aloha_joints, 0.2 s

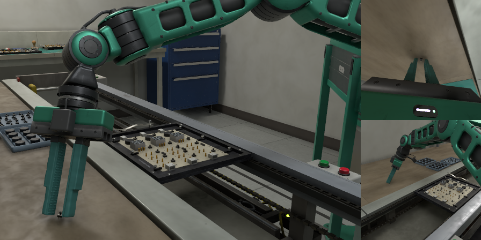R joints 77 64 15 51 -24 54 -50, 676 -813 20, 47 0 -88, 1 100 0, 24. Camera 1158 -516 322, -94 -19 -27, -20 98 1
[1.348, 1.120, 0.258, 0.887, -0.416, 0.937, -0.877, 0.18]

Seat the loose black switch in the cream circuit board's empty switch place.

[1.348, 1.120, 0.257, 0.888, -0.416, 0.936, -0.877, 0.15]
